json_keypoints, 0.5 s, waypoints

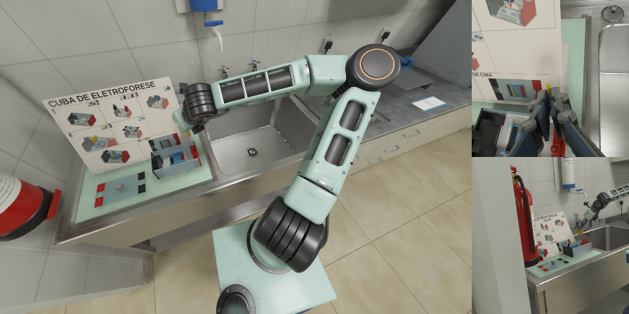R 481 205 153, 60 30 -75, 45 -89 0, 4. Base. Camera -9 118 582, 57 -14 -81, -24 -97 0
{"arm": {"points": [409.0, 169.0, 242.0, 475.2, 215.3, 152.5, 486.0, 194.0, 152.6]}, "base": [0.0, 0.0, 0.000]}

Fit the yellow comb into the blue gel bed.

{"arm": {"points": [342.0, 257.9, 233.0, 420.4, 282.7, 145.1, 424.1, 263.0, 145.1]}}
